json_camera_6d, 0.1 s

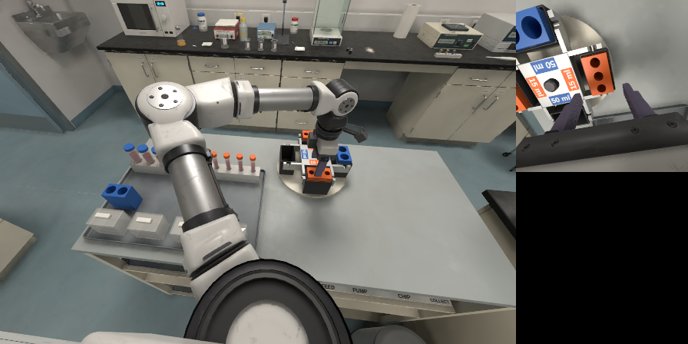R 186 -26 625, 0 64 77, -7 77 -64, 68. Base. Head 6 50. Camera 610, 0 -64 -77
{"arm": {"position": [0.186, -0.026, 0.625], "rotation": [0.998, 0.051, -0.046, -0.069, 0.765, -0.640], "gripper": 0.068}, "base": [0.000, 0.000, 0.000], "head": [0.105, 0.874]}

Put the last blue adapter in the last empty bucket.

{"arm": {"position": [0.139, -0.029, 0.614], "rotation": [0.998, 0.052, -0.045, -0.069, 0.764, -0.642], "gripper": 0.070}, "base": [0.000, 0.000, 0.000], "head": [0.105, 0.874]}
